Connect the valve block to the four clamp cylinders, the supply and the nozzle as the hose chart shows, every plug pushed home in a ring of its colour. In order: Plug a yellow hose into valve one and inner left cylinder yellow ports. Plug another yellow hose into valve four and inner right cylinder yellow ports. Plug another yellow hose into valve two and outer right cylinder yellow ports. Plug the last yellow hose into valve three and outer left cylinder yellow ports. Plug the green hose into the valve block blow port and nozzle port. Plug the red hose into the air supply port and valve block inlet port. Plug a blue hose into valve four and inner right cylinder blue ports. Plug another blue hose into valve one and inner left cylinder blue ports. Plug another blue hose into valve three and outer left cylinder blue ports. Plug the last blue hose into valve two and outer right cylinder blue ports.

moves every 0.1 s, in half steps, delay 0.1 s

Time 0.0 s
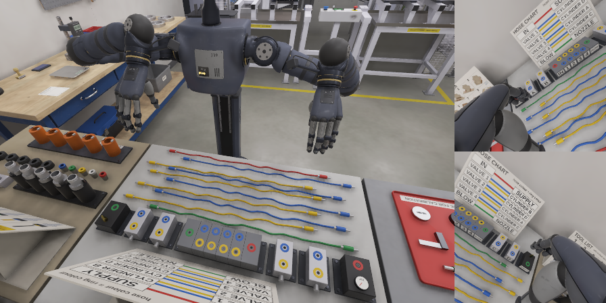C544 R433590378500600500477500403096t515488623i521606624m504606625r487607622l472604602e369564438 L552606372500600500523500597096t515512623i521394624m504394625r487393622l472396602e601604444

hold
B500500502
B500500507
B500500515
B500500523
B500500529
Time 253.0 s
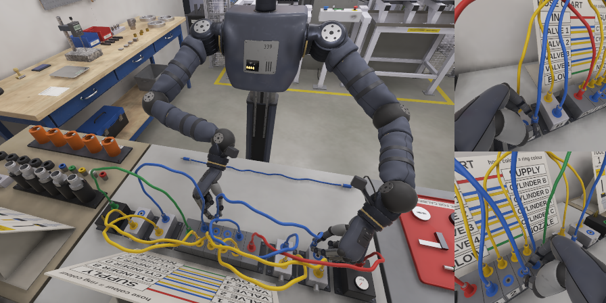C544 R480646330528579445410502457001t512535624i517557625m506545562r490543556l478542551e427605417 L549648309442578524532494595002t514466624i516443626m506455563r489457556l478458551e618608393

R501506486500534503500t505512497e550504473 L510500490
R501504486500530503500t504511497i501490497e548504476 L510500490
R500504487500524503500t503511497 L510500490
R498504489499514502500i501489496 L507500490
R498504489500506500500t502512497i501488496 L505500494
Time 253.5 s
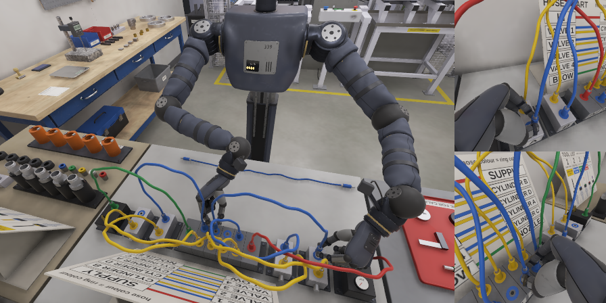C544 R480647326512579440402500480002t514535624i517558626m506545562r490543556l478542551e438607412 L551648306442577524532494595002t514466624i516443626m506455563r489457556l478458551e617607391

R498502493500502500500 L502500497
hold
hold
hold
hold
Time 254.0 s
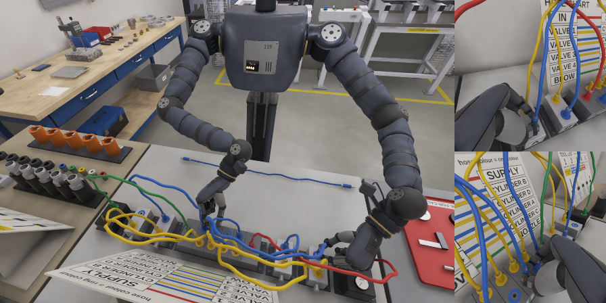C544 R479648325511579440402500481001t514535624i516558626m506545562r490543556l478542551e439607411 L551648306442578524531494595002t514466624i516443626m506455563r489457556l478458551e616607391

hold
hold
hold
hold
hold
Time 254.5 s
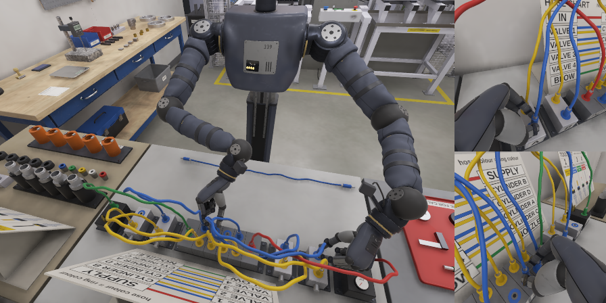C544 R479648325511579440402500481001t514535624i516558626m506545562r490543556l478542551e439607411 L551648306442578524531494595002t514466624i516443626m506455563r489457556l478458551e616607391

R502500501 L500498497
hold
R502502501 L500500497
L501504498
R500506500 L500506500
R500508500 L502508501t501489497i502513495
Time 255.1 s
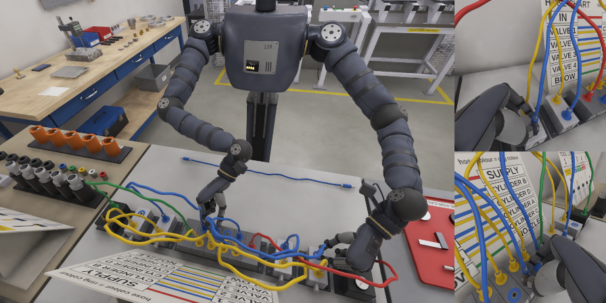C544 R480648325511579440402500481001t514535624i516558626m506545562r490543556l478542551e439607412 L551649305442578524532494595002t514466624i516443626m506455563r489457556l478458551e616607391

R502510501 L502512501
R499510502 L500512500
hold
R500506500t502515495i503484494 Lt502485495i503514495
Rt502518494i503482493 Lt502482494i503516493
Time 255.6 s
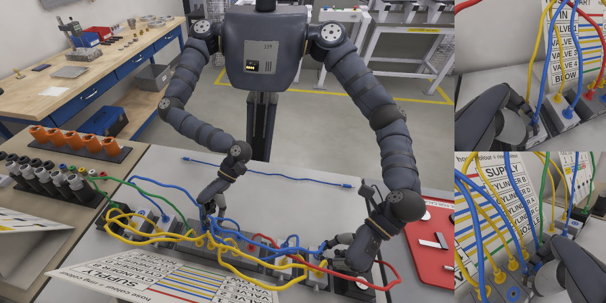C544 R480649325511579440402500481001t515535624i516558626m506545562r490543556l478542551e440608412 L551650305442578524531494595002t514466624i516444625m506455563r489457556l478458551e615608391

Rt502520493i503479492 Lt502480493i503519492
Rt503522491i504477490 Lt502478492i503521491
Rt503525490i505475489 Lt503476490i505523489
Rt503526489i505474488 Lt503475490i505524489
Li505524488
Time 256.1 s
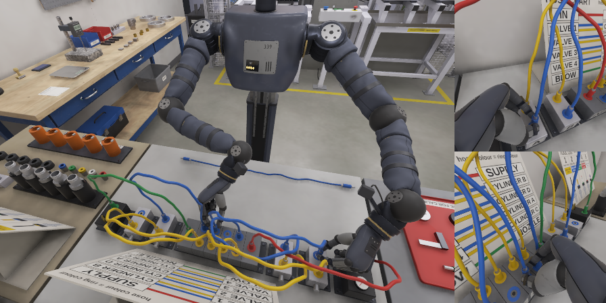C544 R480649325511579440402500481000t514536624i516557626m506545562r490543556l478542551e440608412 L551650305442578524531494595001t514465624i516444625m506455563r489457556l478458551e615608391

Rt504526489
hold
hold
hold
L503506502497500508500
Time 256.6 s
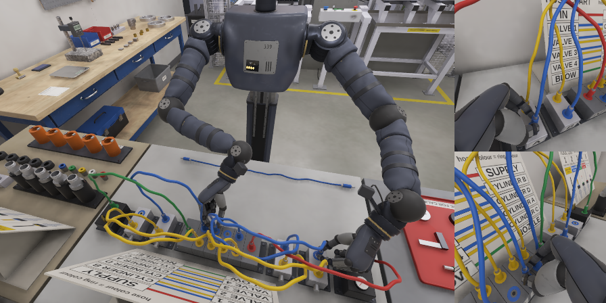C544 R480650325512579440402500481000t514536624i516557626m506545562r490543556l478542551e440608412 L551650305442578524531494595001t514466624i516444625m506455563r489457556l478458551e615608391

Rt504528488i505472486 L505508504492500514500t503473488i505526487
R499508502499500502500i505471486 L505510504493500510500
R499512502498500503500 L502514501495500506500
R499518502499500504500 L500520500495500504500
R498522499499500504500 L500524500496500502500
